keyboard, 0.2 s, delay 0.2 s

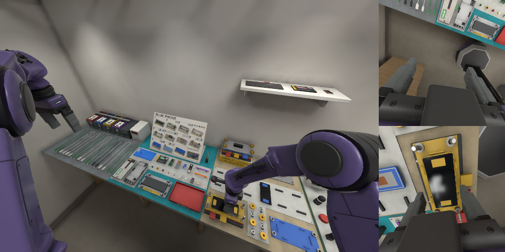R 189 675 273, 0 100 1, -33 1 -94, 67. L -479 296 390, 0 100 0, 98 0 -21, 94. Base. Camera 764, 0 60 80, 100 0 0

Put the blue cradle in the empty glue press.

R> d40 f1 s22 q11
